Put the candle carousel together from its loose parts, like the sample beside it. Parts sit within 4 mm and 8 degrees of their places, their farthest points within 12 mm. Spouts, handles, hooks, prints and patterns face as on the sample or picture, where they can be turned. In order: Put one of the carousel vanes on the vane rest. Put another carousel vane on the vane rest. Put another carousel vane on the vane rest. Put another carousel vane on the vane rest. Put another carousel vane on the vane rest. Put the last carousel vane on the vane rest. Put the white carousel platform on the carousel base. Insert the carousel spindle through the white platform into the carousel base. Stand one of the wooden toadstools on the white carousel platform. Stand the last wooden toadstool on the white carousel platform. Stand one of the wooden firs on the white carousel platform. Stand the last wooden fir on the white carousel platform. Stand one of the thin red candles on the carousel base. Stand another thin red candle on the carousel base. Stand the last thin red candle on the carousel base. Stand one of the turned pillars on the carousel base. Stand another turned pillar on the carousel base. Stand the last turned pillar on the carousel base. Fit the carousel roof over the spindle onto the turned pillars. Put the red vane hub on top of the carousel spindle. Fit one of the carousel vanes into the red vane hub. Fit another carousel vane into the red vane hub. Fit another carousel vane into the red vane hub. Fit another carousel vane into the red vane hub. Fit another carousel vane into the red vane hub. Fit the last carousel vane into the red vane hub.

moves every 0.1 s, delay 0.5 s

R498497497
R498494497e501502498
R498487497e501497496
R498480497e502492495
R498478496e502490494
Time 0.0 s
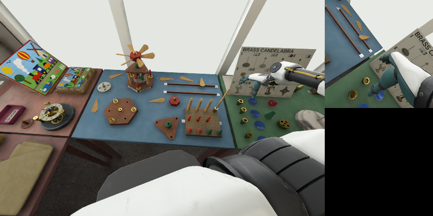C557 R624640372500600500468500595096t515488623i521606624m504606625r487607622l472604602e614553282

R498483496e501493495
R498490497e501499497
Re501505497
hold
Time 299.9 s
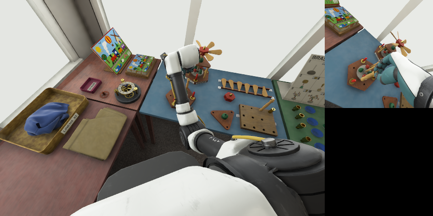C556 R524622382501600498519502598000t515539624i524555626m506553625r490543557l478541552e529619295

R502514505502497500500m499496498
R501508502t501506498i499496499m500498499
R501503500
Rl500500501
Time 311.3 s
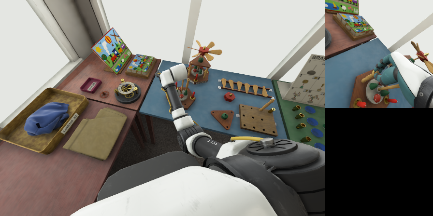C556 R514646396499600509498491600005t515537624i523554625m506558625r490541564l478539558e527621291

Rt500506498m499495498r500501498l500500498
Rt501507498i499496499r500501498l500500498
Rm500495498r500501498l500501498
Rt501507498r500501498
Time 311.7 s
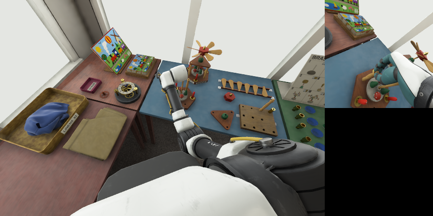C556 R514646394499600509498491600003t515538624i524554625m507558625r490541560l479540555e527622290

Rl500501499
R499502499
R499507497
R499512495
R499512495
R499512496498501499500
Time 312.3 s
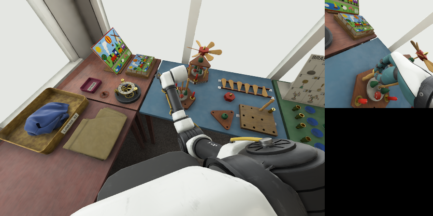C556 R514646394499600509498491600003t515538624i524553625m506558625r490543556l478542551e527622289

hold
hold
hold
hold
R500512498
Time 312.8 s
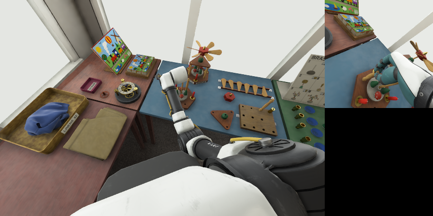C556 R514647394499599511498489599002t515539623i524553625m506558625r490543556l478542551e527622289

R500511499
R500505499
R500499499
R499498500t501503499i500500499m500498498r500500502l501499501
R499498500t500495500i500507500m500504499r500497504l501497503
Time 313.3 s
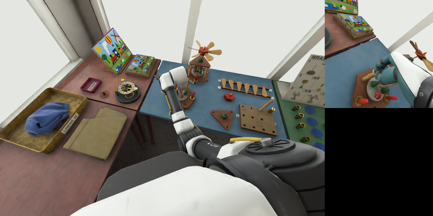C556 R514647394500599511499489599002t515539623i524553625m506558625r490543556l478542551e527622289

Rt500490501i501510501m500508500r500498505l501498507
Rt500488502i501512501m500508501r500499504
Rt500492501i500507500m500505501r500500503l500500504
Rt500497500r500500502
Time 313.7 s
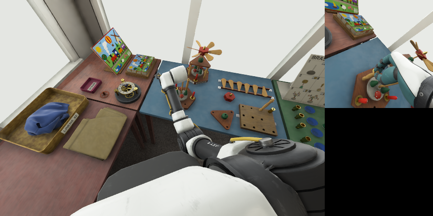C556 R514646394500600509499491600002t515538623i524553625m506558625r490543556l478542551e527622289

Rr500500502l500500502
R499497499r500500502
R499490499r500500502
R499483498r500500502
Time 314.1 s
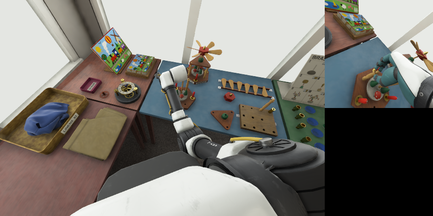C556 R514646393500600509499491600022t515529625i525565626m506566625r490541562l479539558e526622289

R500482499
R500485499
R500491499
hold
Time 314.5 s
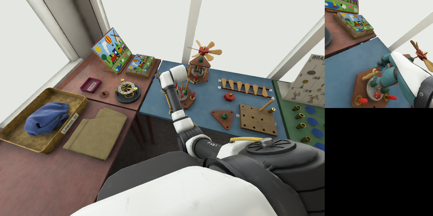C556 R514646393500600509499491600024t515527624i524566625m506567626r490540565l478539560e526622289

hold
hold
hold
hold
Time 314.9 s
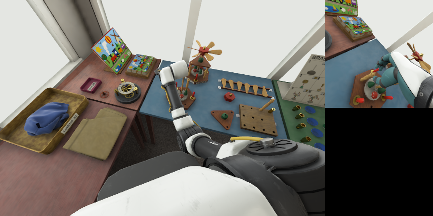C556 R514640393500600509499491600024t515527624i524566625m506567626r490540566l478539560e526621291

R502482500499501499500
R507466502498502499500
R518457502498504499500
R528460499498506499500
R536462496499507500500
R540466495499508500500
R545472494498509500500
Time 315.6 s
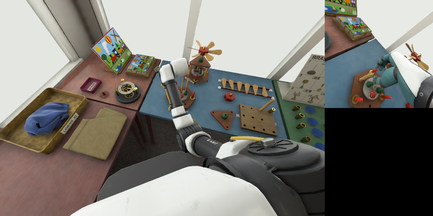C556 R516633394501600508500492600024t515527624i524566625m506567626r490540566l478539560e526619294

R547478493498511501500
R549485491498512501500
R550492490498513500500
R550497490497513500500
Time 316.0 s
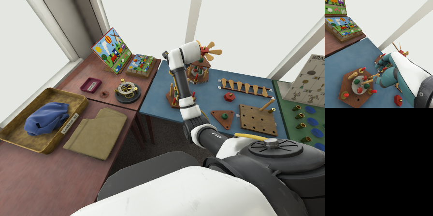C556 R528619393502600506509494599024t515527624i524566625m506567626r490540566l478539560e532616299

R551500490497514499500
R550503490498515498500
R551505490498516498500
R551507491498516498500
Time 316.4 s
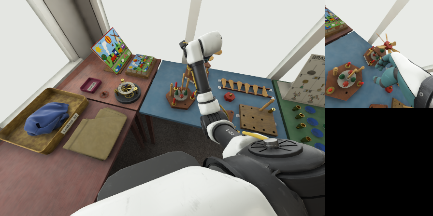C556 R549611390501600502525497597024t515527624i524566625m506567626r490540566l478539560e550613303

R550508491498515498500
R549508490498515497500
R549509490499516497500
R549510490500517497500
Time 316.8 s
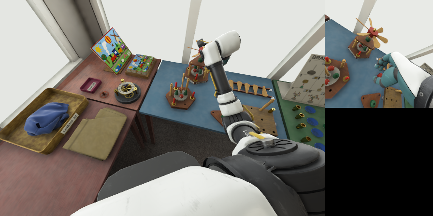C556 R571613386503600498545500589024t515527624i524566625m506567626r490540566l478539560e569609299

R549510490500516498500
R550510489500516498500
R550510488500517497500
R548510487501516497500
